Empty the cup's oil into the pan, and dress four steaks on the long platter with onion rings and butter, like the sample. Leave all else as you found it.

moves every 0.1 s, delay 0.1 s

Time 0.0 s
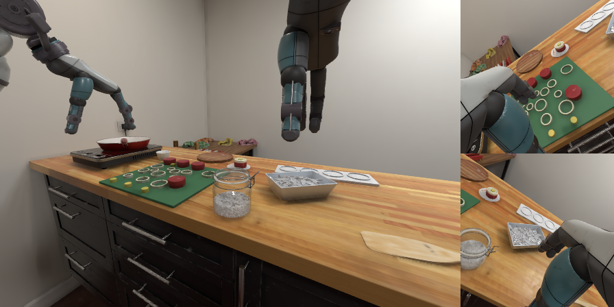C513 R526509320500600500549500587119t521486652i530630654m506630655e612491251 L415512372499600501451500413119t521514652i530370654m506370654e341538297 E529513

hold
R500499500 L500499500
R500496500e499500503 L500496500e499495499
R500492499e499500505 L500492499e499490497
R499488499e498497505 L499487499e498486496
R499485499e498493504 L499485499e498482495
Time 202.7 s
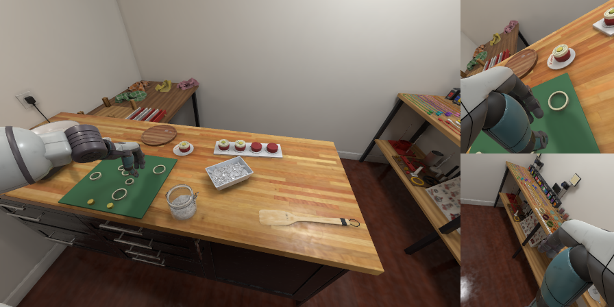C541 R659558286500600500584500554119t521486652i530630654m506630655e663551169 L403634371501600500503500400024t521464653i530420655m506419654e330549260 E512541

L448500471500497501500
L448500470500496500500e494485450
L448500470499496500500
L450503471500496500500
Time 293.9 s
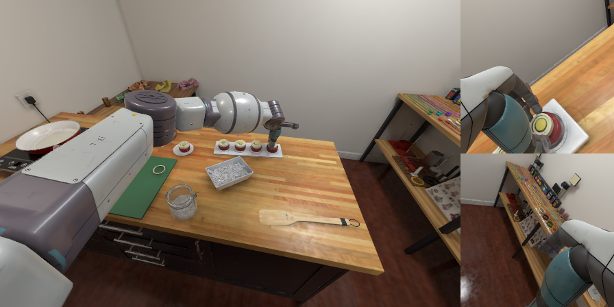C541 R659558286500600500584500554119t521486652i530630654m506630655e663551169 L554645430500600500470500405037t522471653i530411654m506416654e450561348 E512541

L500498500t500501500m500498500
L499488500t500505500i500495500m500495500e498490501
L495478499t499508500i500491500m500489500e492484502
L480473495500499500500t499508500m500489500e474481502
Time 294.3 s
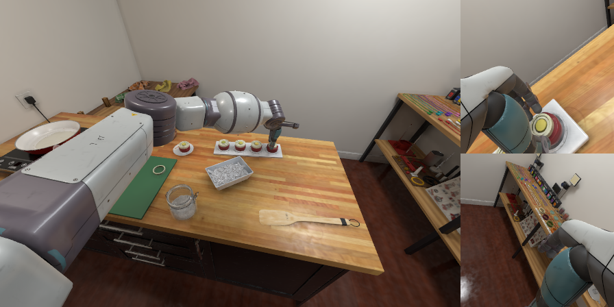C541 R659558286500600499584500554119t521486652i530630654m506630655e663551169 L554644430500600500470500405042t522473653i530409654m506413654e449560348 E512541

L463478489499498500500i500496500m500493500e457484500
L449487486499497500500e445487498
L443493486500497500500i500502500e442490494
L440501484499497500500t500501500e442495491
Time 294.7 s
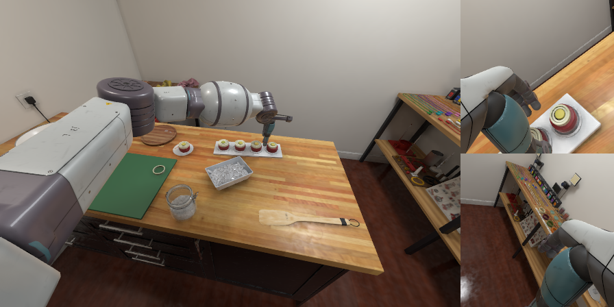C541 R659558286500600500584500554119t521486652i530630654m506630655e663551169 L541634427500600501472501404058t521480653i530401654m506403655e434553348 E512541

L441500485499497500500i500501500e443494488
L442499484499497500500e445494486
L442501483499497501500e446496484
L441500484499497500500e447496482
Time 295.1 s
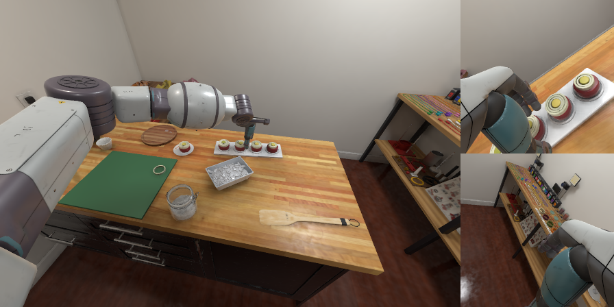C541 R659558286500600500584500554119t521486652i530630654m506630655e663551169 L518635421500600501476501403058t521481653i530403654m506403655e411551344 E512541

L441500484499497500500e449496479
L441500484499497500500e450497476
L442499485500497500500e452497474
L441501484499496501500e453498472
